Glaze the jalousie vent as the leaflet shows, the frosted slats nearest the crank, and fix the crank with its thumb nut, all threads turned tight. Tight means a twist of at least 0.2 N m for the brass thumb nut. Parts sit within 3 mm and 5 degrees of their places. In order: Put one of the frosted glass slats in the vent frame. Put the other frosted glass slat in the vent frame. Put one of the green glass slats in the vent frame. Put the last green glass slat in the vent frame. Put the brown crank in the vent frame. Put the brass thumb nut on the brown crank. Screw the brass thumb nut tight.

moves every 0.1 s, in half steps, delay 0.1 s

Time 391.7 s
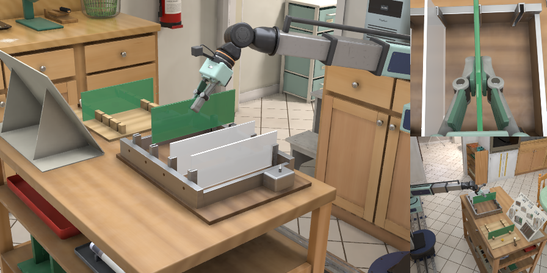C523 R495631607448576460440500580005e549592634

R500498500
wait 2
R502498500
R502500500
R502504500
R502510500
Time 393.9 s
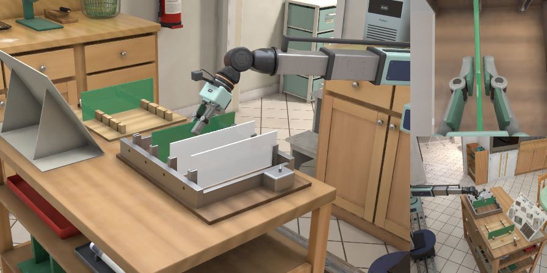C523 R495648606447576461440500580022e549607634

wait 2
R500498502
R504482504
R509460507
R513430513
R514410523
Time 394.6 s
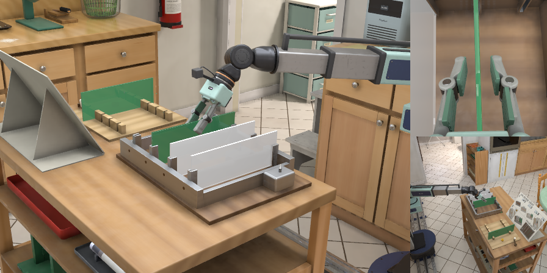C523 R496645607447576461440500580030e550604634

R495404544
R475412568
R451432588500498500500
R437446599
R430460604
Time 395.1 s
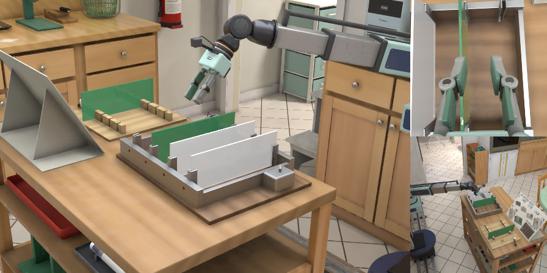C523 R493626618448576461440500580030e547588644

R426468604498498500500
R426476604
R424478604
R422480604500498502500
R422480604
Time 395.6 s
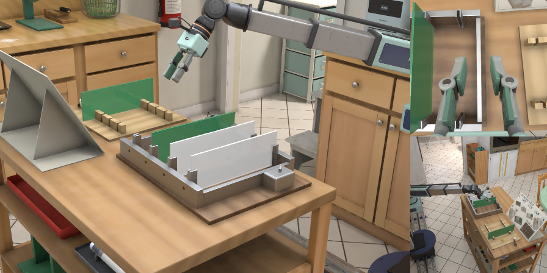C523 R477619641448575460439501579030e530581664

R422482604500498502500
R424482604
R424482604
R422482604500498500500
R422482606
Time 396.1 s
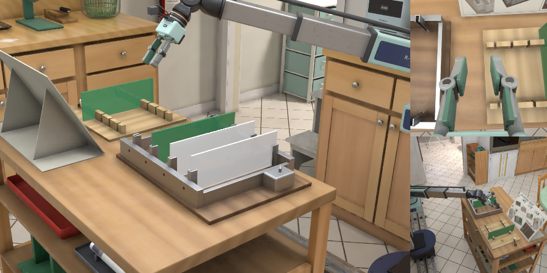C523 R459615664448575459438500578030e513577685

R422482604500498502500
R422482604
R424482602
R429484596
R436486587500500500500
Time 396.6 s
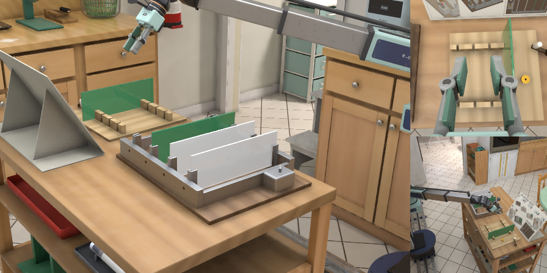C523 R441611687448574458437500577030e495574706

R453488564
R467492545
R484496523
R493498509
hold
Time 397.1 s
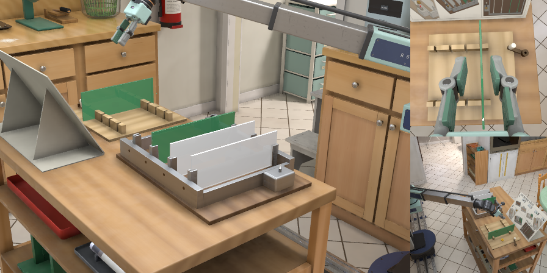C523 R431608700448574458437500577030e484571719

hold
R498516498
R496534498
R494562496
R492582495
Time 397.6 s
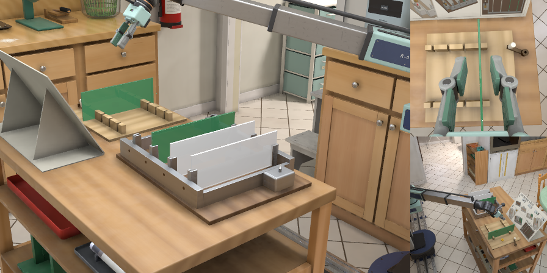C523 R430612700448574458437500577030e484573719

R491600493
R491612493
R494614494
R496612496
R498602498
